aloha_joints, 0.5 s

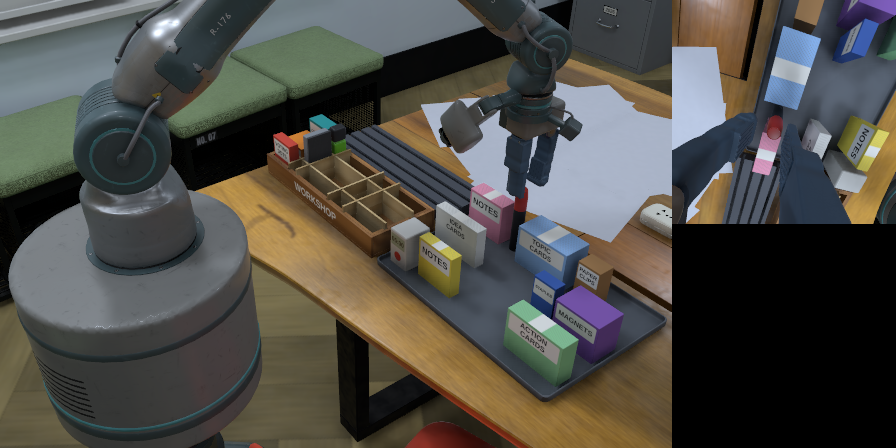R joints 41 41 91 0 48 -111, 482 -397 897, 0 1 -100, -93 36 0, 33. Torso joints 162. Base. Camera -513 -756 1556, 66 48 -58, 57 -82 -3
[0.722, 0.712, 1.595, 0.003, 0.837, -1.931, 0.37, 0.162, 0.000, 0.000, 0.000]

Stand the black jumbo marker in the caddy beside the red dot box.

[0.720, 0.742, 1.591, 0.003, 0.811, -1.930, 0.37, 0.162, 0.000, 0.000, 0.000]
